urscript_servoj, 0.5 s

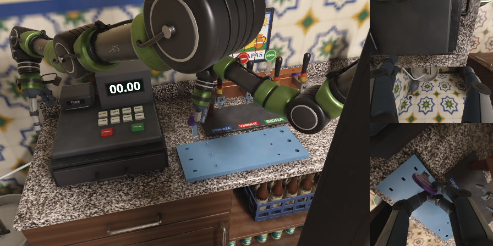R joints -33 27 77 28 -107 69, 542 117 1059, 27 0 -96, 82 -52 23, 0, tips 0 -2 141, 12 9 146, -12 -6 140. L joints 35 63 24 -29 -116 -48, 581 628 1149, 0 0 -100, -99 12 0, 126, tips 0 75 145, 12 -74 147, -12 -74 147. Torso joints 825. Base. Camera -289 327 1687, 79 -15 -60, -21 -98 -4
servoj([-0.5795, 0.4662, 1.3403, 0.4941, -1.8605, 1.2084]) # right
rq_move(255) # right
set_thumb([0.000, -0.002, 0.141]) # right
set_index([0.012, 0.009, 0.146]) # right
set_middle([-0.012, -0.006, 0.140]) # right
servoj([0.6100, 1.0972, 0.4267, -0.4983, -2.0272, -0.8374]) # left
rq_move(0) # left
set_thumb([0.000, 0.075, 0.145]) # left
set_index([0.012, -0.074, 0.147]) # left
set_middle([-0.012, -0.074, 0.147]) # left
set_torso([0.825])
set_base([0.000, 0.000, 0.0000])

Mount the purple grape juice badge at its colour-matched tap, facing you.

servoj([-0.4861, 0.1588, 1.7986, 0.0542, -1.9377, 0.3857]) # right
set_thumb([0.000, 0.028, 0.118]) # right
set_index([0.012, -0.027, 0.122]) # right
set_middle([-0.012, -0.024, 0.127]) # right
servoj([0.6098, 1.1006, 0.4189, -0.4974, -2.0233, -0.8349]) # left
